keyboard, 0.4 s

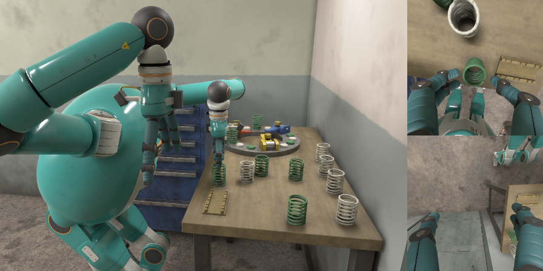R -85 218 525, 0 100 0, 17 0 98, 126, tips 0 -75 146, 12 74 147, -12 74 147. L 44 395 932, 0 100 0, -4 0 -100, 55, tips 0 37 145, 12 -36 146, -12 -36 146. Base. Camera 1287, -1 31 95, 100 2 0

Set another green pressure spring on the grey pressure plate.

L> a1 f22 x4 thumb 0 4 2 index 0 -2 2 middle 0 -3 2
